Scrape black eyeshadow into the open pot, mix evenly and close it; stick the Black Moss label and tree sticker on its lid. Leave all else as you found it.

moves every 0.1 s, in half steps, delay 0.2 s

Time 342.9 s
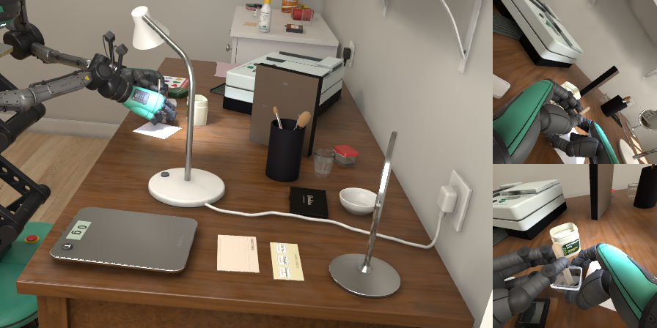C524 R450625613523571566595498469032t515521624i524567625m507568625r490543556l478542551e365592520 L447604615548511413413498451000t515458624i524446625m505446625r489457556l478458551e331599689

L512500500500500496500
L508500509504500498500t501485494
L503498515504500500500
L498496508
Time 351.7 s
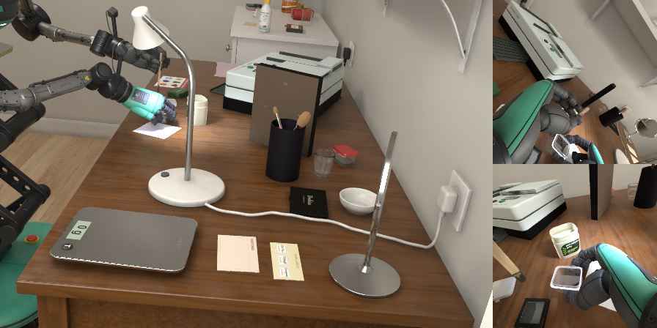C524 R450625613523571567595498469032t515521624i524567625m507568625r490543556l478542551e365592520 L446590631548510413413498451000t514459624i524447625m505447625r489457556l478458551e331587708

hold
hold
hold
hold
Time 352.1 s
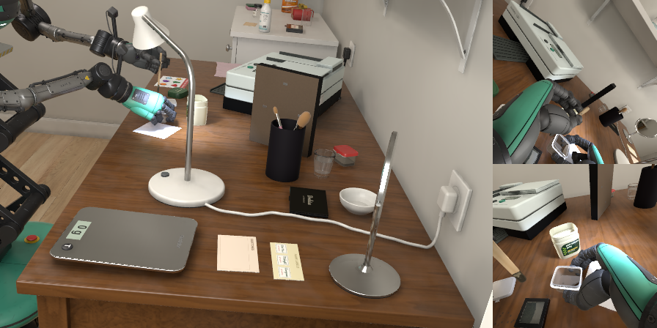C524 R450625613523571567595498469032t515521624i524567625m507568625r490543556l478542551e365592520 L446590631548510413413498451000t514459624i524447625m505447625r489457556l478458551e331587708

hold
hold
hold
hold
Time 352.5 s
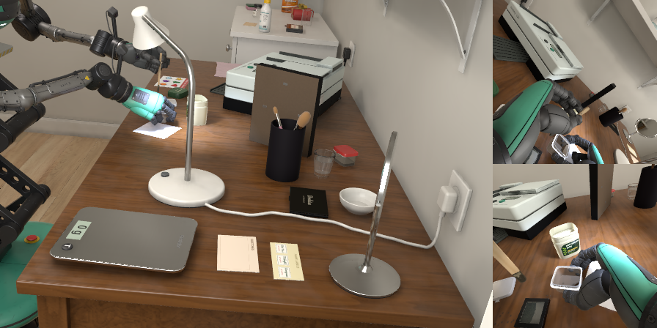C524 R450625613523571567595498469032t515521624i524567625m507568625r490543556l478542551e365592520 L446590631548510413413498451000t514459624i524447625m505447625r489457556l478458551e331587708

hold
hold
Lt501484494i498508497
hold
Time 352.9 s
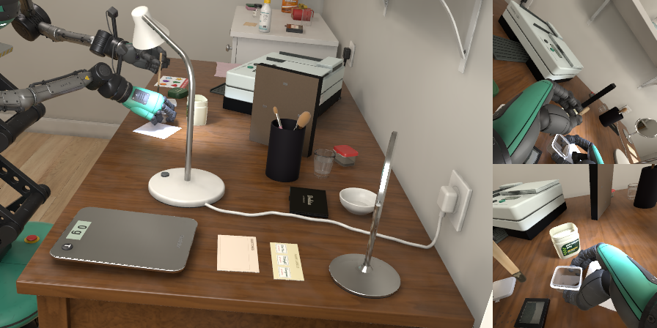C524 R450625613523571567595498469032t515521624i524567625m507568625r490543556l478542551e365592520 L446590631548510413413498451000t514459624i524447625m505447625r489457556l478458551e331587708

hold
hold
hold
hold
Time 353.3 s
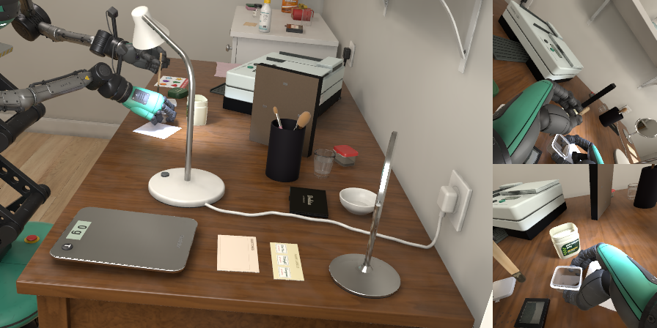C524 R450625613523571567595498469032t515521624i524567625m507568625r490543556l478542551e365592520 L446590631548510413413498451000t514459624i524447625m505447625r489457556l478458551e331587708

hold
hold
hold
hold
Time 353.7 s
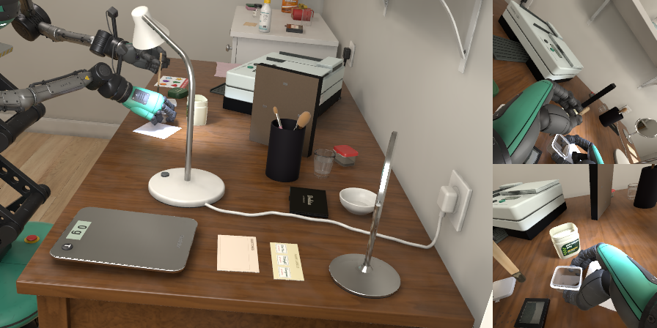C524 R450625613523571567595498469032t515521624i524567625m507568625r490543556l478542551e365592520 L446590631548510413413498451000t514459624i524447625m505447625r489457556l478458551e331587708

hold
hold
hold
hold
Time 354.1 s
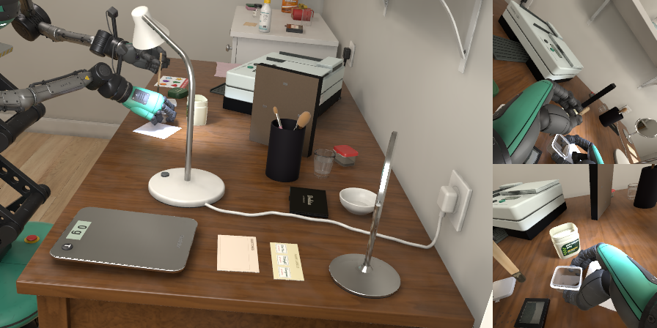C524 R450625613523571567595498469032t515521624i524567625m507568625r490543556l478542551e365592520 L446590631548510413413498451000t514459624i524447625m505447625r489457556l478458551e331587708

hold
hold
hold
hold
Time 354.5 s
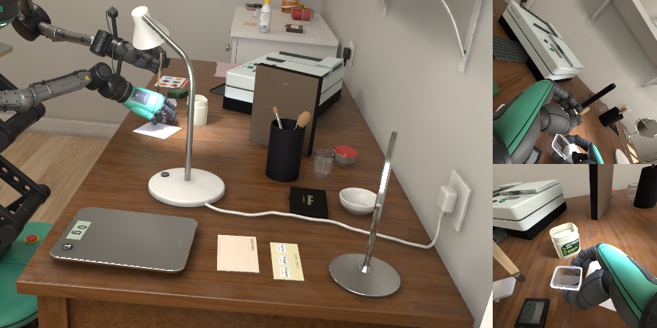C524 R450625613523571567595498469032t515521624i524567625m507568625r490543556l478542551e365592520 L446590631548510413413498451000t514459624i524447625m505447625r489457556l478458551e331587708

hold
hold
hold
hold
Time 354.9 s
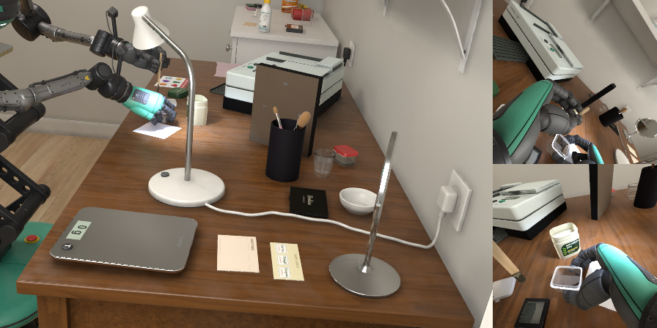C524 R450625613523571567595498469032t515521624i524567625m507568625r490543556l478542551e365592520 L446590631548510413413498451000t514459624i524447625m505447625r489457556l478458551e331587708

hold
hold
Lt502484493i497509496
hold
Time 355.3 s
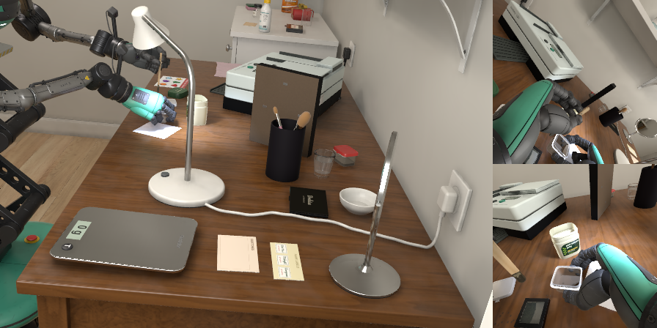C524 R450625613523571567595498469032t515521624i524567625m507568625r490543556l478542551e365592520 L446590631548510413413498451000t514459624i524447625m505447625r489457556l478458551e331587708

hold
hold
hold
hold
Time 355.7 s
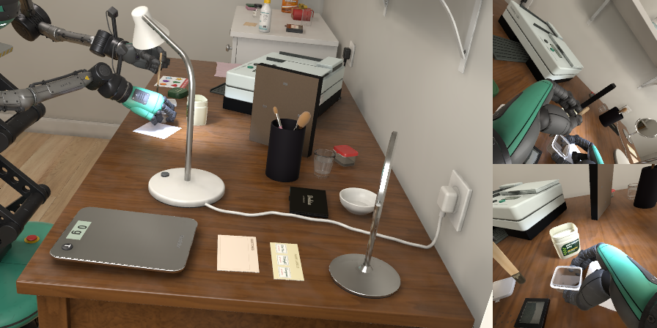C524 R450625613523571567595498469032t515521624i524567625m507568625r490543556l478542551e365592520 L446590631548510413413498451000t514459624i523447625m505447625r489457556l478458551e331587708

hold
hold
hold
hold
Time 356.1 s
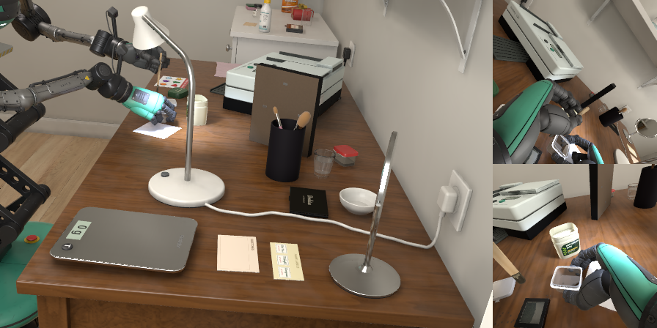C524 R450625613523571567595498469032t515521624i524567625m507568625r490543556l478542551e365592520 L446590631548510413413498451000t514459624i523447625m505447625r489457556l478458551e331587708

hold
hold
hold
hold
